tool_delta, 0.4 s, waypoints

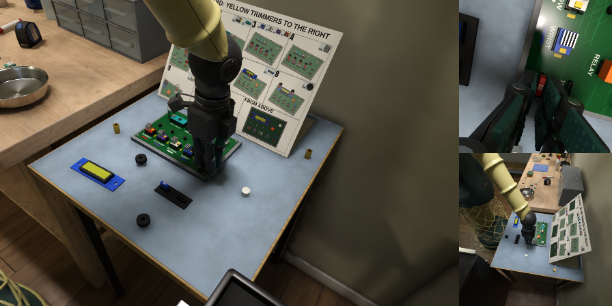R -7 451 440, -2 100 -1, 55 1 83, 11. Base. Camera 494, 6 70 72, 100 -9 0

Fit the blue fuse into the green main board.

R505478480 B500500500
